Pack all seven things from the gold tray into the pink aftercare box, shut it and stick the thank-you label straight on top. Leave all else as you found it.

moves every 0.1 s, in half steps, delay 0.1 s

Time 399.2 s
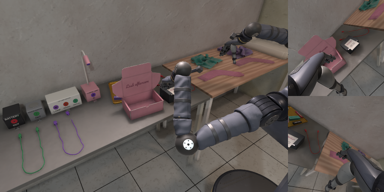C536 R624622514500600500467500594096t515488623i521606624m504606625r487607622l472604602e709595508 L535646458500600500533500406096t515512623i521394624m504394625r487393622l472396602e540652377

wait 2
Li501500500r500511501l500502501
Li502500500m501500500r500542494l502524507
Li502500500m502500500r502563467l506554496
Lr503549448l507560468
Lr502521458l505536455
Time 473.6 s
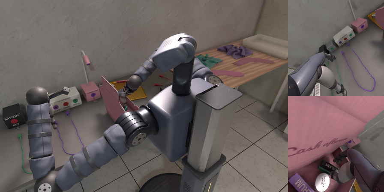C536 R460677475500600500412500547039t515521624i523575626m506575626r490541559l478539553e543595508 L390646411500600500558500419096t515512623i523394624m506394625r490460566l479461560e417652334

R499468592500532500500r500499505e526482504
R496478604500532500500t500498500l500500502e525494508
R496484606500530500500r500501503
R497488606501530498500l500500502
R498494604501530498500r500500502
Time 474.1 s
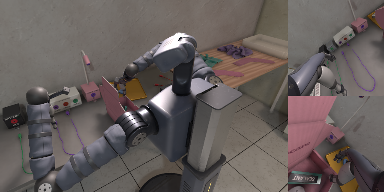C536 R459669500500600500429500570046t515516624i523578626m506578625r490540565l478539557e549593510 L390646411500600500558500419096t515512623i523394624m506394625r490460566l479461560e417652334

R496502604502528501500l501500502e502514507
R496510606502528501500e495518507
R496516606502528501500e489524506
R494522603502528501500e483530504
R494524603502526501500e480534503
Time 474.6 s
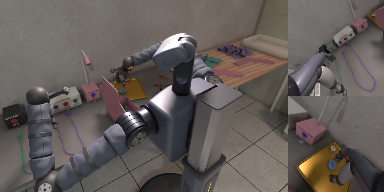C536 R458672529500600500450500587047t515516625i523578626m506578625r490540566l479539559e547599512 L390646411500600500558500419096t515512623i523394624m506394625r490460566l479461560e417652334

R494524603500526500500e474536501
R494522603500526500500e472544500
R495522601502526501500e470560501
R495522595502526501500
R495520584502522501500
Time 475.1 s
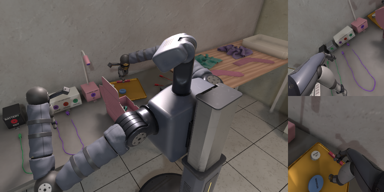C536 R457678556501600499473501596047t515516625i523578626m506578625r490540567l479539559e539613512 L390646411500600500558500419096t515512623i523394624m506394625r490460566l479461560e417652334

R496512561502516501500
R499508536502510501500
R500502517
hold
hold
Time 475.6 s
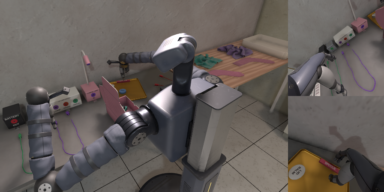C536 R456681568500600500483500599047t515516625i523578626m506578625r490540567l479539559e533619509 L390646411500600500558500419096t515512623i523394624m506394625r490460566l479461560e417652335

hold
R500502500504500501500
R498508499510500502500
R499516497518500503500
R500524496522502504500
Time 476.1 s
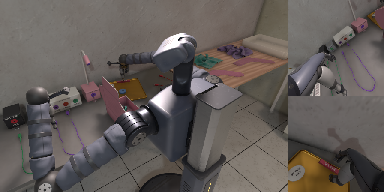C536 R456682568499600508483492598047t515516625i523578626m506578625r490540567l479539559e534618510 L390646411500600500558500419096t515512623i523394624m506394625r490460566l479461560e417652335

R501536498518502503500e507518505
R501542498512500502500e502530505
R500538500
R500526500502500501500
R500510500
